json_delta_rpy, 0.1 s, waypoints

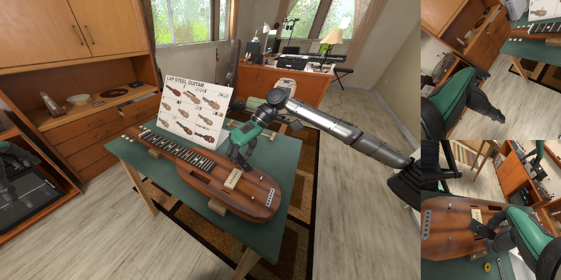R 501 -106 930, 1 0 -100, -36 93 -1, 25, tips 15 25 124, 24 65 125, 6 65 125, -10 43 56, -22 42 51. L 364 452 1008, 1 -1 -100, -88 -47 0, 96, tips 15 12 123, 21 -106 124, 4 -106 125, -13 -107 122, -28 -104 102. Base. Head 0 30. Camera 154 0 1289, 78 0 -62, 0 -100 0

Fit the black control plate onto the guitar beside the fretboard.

{"right": {"position": {"x": -8.8, "y": 40.1, "z": -3.4}, "rotation": {"roll": 0.0, "pitch": 0.0, "yaw": 9.5}, "grip": 0.12, "thumb": {"thumb_x": 1.1, "thumb_y": 14.3, "thumb_z": -4.0}, "index": {"index_x": -1.0, "index_y": -7.3, "index_z": -1.9}, "middle": {"middle_x": -0.8, "middle_y": -7.4, "middle_z": -3.0}, "ring": {"ring_x": -0.1, "ring_y": 0.3, "ring_z": -0.2}, "little": {"little_x": 0.4, "little_y": 0.0, "little_z": 0.0}}, "left": {"position": {"x": 0.1, "y": 0.0, "z": 0.0}, "thumb": {"thumb_x": -0.1, "thumb_y": -0.1, "thumb_z": 0.0}, "middle": {"middle_x": 0.0, "middle_y": 0.1, "middle_z": 0.0}, "ring": {"ring_x": 0.0, "ring_y": -0.1, "ring_z": 0.0}}, "base": {"forward": 0.1, "left": 0.5, "turn_left": 0.0}, "head": {"pan": -0.8, "tilt": 0.0}}
